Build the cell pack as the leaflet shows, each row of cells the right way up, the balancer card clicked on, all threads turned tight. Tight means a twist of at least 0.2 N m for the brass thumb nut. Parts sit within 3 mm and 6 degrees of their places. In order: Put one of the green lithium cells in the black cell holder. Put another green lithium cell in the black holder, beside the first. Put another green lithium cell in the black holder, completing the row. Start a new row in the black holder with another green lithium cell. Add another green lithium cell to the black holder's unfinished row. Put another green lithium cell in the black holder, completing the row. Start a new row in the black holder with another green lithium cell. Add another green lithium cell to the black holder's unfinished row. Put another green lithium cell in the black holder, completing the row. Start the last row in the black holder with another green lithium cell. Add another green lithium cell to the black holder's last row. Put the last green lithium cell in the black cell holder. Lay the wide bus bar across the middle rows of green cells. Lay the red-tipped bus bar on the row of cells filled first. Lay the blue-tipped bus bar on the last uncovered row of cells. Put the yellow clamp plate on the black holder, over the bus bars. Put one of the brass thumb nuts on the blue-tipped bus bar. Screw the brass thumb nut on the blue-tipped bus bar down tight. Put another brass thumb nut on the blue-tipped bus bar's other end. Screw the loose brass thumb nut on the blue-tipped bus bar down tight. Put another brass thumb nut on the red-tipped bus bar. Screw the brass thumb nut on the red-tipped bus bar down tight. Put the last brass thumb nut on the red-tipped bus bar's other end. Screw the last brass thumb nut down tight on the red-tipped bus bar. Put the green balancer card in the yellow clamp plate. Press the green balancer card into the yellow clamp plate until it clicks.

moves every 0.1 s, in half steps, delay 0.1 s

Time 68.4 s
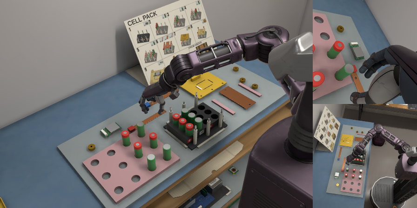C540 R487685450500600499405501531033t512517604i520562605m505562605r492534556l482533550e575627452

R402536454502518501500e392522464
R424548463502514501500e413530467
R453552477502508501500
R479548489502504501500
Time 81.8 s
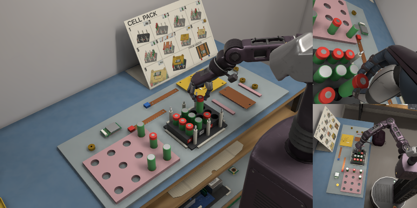C540 R531685464500600500400500509019t512523604i520556606m505555605r492535547l482535543e618632448

R499514497
hold
hold
hold
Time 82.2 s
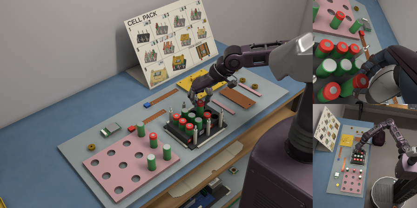C540 R531688464500600501400500509019t512523604i520556605m505555605r491536547l482535543e617632448

hold
R500500496499500502500
R502504496
R502508496499502502500
R499510497
R499510497
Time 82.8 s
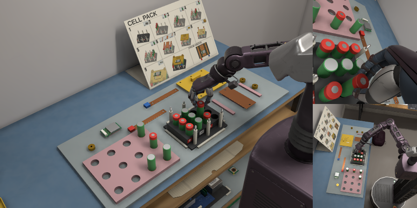C540 R531690464499600500400499510019t512523604i520556605m505555605r491536547l482535543e618633447

R499510497t500514496
R499512497
R499512497
R499512497
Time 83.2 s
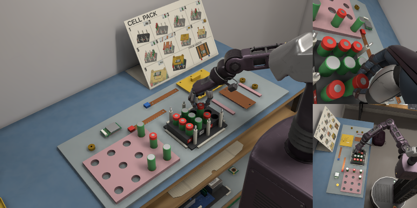C540 R531692464499600500400499510019t511524604i520556605m505555605r491536547l482535543e618634448

R499510497
R499512497
R499512497
R499512497
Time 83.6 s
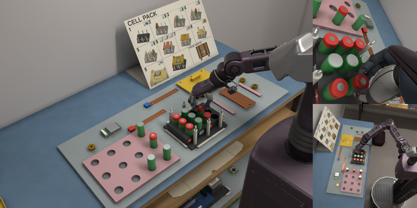C540 R531695464499600500400499510019t511524604i520555605m505555605r491536547l482535543e617635448

R499510497
R499510497
R499506497
hold
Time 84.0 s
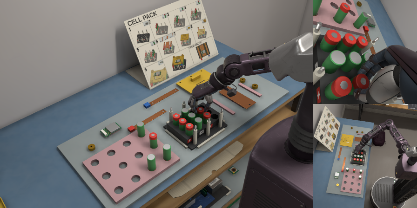C540 R531697464499600500400499510019t511524604i520555605m505555605r491536547l482535543e617636448

Rt503514496
hold
hold
Rt501507498i499496499m500497499
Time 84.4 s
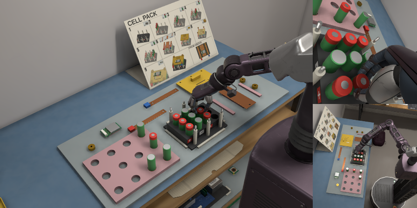C540 R531697464499600500400499510019t511524604i520555605m505555605r491536547l482535543e617636448

Rt499500500i500499500m500500501
Rt500498500i500502500m500502500
Rt500496500i500504500m500504500
Rt500494500i500506500m500507500r500500501l500500501
Rt501495500i500506500r501497503l501498504
R499500497i500503500m500503500r500499505l500499503
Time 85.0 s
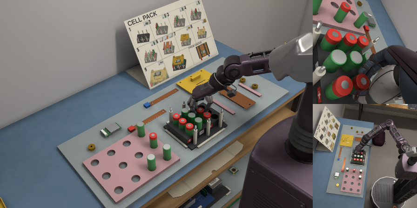C540 R531697464499600500400499510030t511518604i520561605m505560605r491536548l481535543e617636448

Rt501499500r500499503l501498503
R499490497t501500500r500500502l500499504
R499474497500502500500r500500502
R490460493500508500500l500500502e501478498
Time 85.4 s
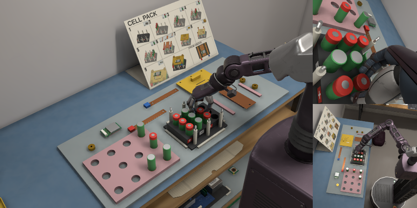C540 R531696464499600500400499510033t512516604i520563605m505562605r492534552l482532548e617635448

R478456486500520500500r500500502l501500501e489476503
R467460477500530500500r500500502
R458468473500538500500
R455480469500540500500r500500502
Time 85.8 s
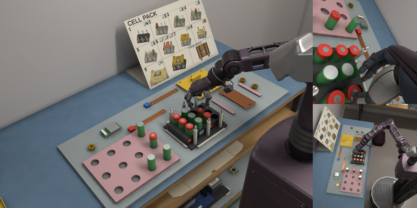C540 R528689462499600500402499521033t512516604i520563605m505562605r492534554l482532549e616632448

R454486471498540499500r500500501
R458492473498540499500
R460492474500540500500
R462494473500540500500
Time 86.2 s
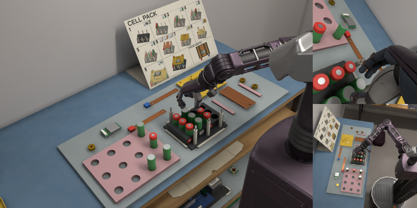C540 R519686456500600499413500549033t512516604i520563605m505562605r492534555l482532550e604630451

R464494474500540500500
R463496475500540500500e433488507
R463498475500540500500e427486504
R463498475500540500500e423476499
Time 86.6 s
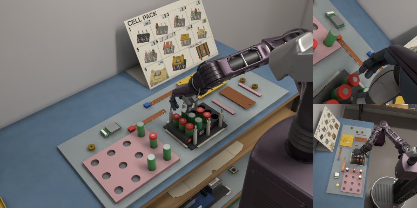C540 R512685452499600500429500571033t512516604i520563605m505562605r492534555l482532550e592628453

R464498474500540500500e425470496
R464498474500540500500e417468489
R464500474500540500500e417468485
R464502474500540500500e416470479
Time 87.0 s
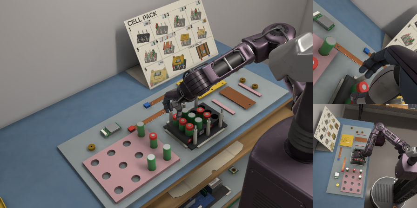C540 R505685447499600499451500587033t512516604i520563605m505562605r492534555l482532550e576622451

R462504474501540498500e414468474
R462506474501540498500e410466465
R460508474501540498500e410460456
R461514472500538500500e413468450
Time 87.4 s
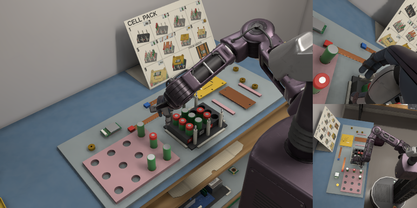C540 R498686443500600500472500596033t512516604i520563605m505562605r492534555l482532550e563618447

R459522471500538500500e412482448
R464532474500536500500e421498452
R473540478500532500500e433506456
R484544487500524500500e448510465
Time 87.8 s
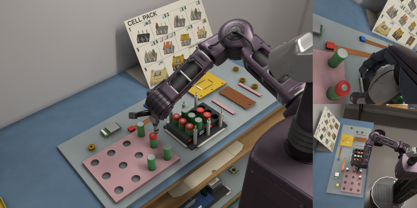C540 R490691438500600499501501600033t512516604i520563605m505562605r492534555l482532550e544614435

R492540493e467512477
R499528497
R501514498
hold
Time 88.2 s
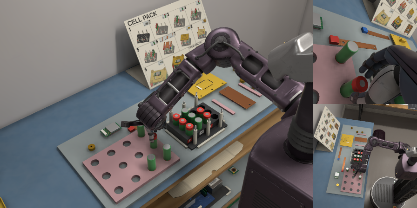C540 R489698437500600500509501600033t512516604i520563605m505562605r492534555l482532550e539616433

hold
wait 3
R502500496
hold
hold
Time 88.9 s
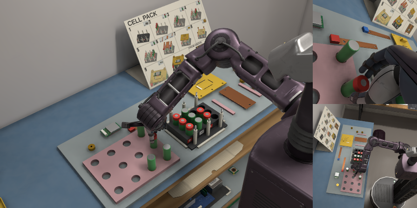C540 R489699437500600499508501600033t512516604i520563605m505562605r492534555l482532550e539616433

hold
Rt500512500i500488500m500489500
hold
Rt500512500i500488500m500489500
Rt501503499i499500499m500501499
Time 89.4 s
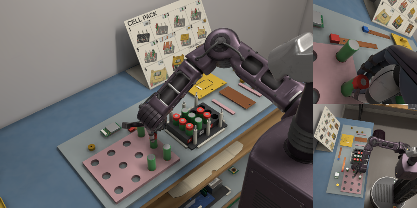C540 R489699437500600500508500600020t512522606i521554606m505555606r492534555l482532550e540616433

Rt501510496i499499498m500499497r500500498l500501499
Rt502515494i499496497m500496496l500500498
R499490497i499494498r500500497
R501474498t501513496i499491498m500492498l501500498e501478494
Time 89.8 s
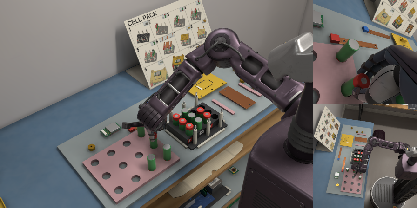C540 R489698437500600499508501600019t513524604i520556605m505557604r492534553l482532548e540616433

R504452497r500500498l501501498e506452485
R507432495r500500498e514436483
R512416491r500500498l500500498e525430484
R517404489500498500500e532418479
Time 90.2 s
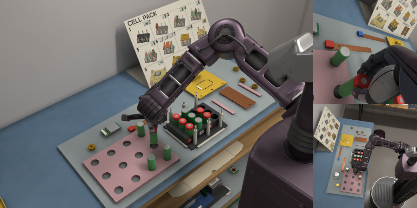C540 R490687436499600500508500600019t513524604i520555605m505556605r492534551l483533546e542605430

R519406490500496500500r500500498l500500498e535424478
R516418491e535438482
R512444491501498498500
R508468493r500501498l500501499
